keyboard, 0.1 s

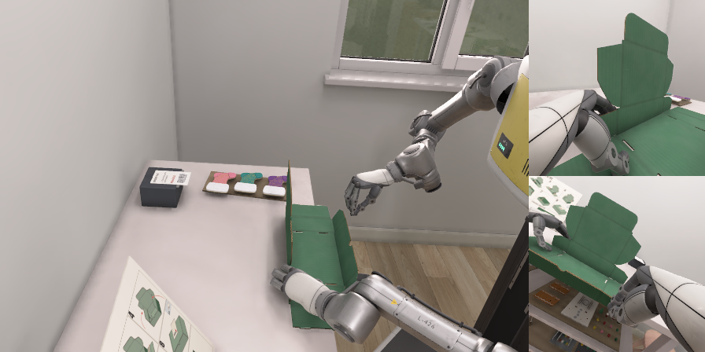R 313 736 1011, -28 95 -13, -96 -28 2, 0, tips 18 47 133, 25 55 136, 6 53 134, -11 55 132. L 131 770 750, 1 69 72, 90 31 -31, 61, tips 13 -14 130, 25 -91 135, 6 -92 135, -11 -92 131. Base. Camera 1598, 3 53 85, 100 -6 0

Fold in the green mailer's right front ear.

R> thumb 2 -1 0 L> z10
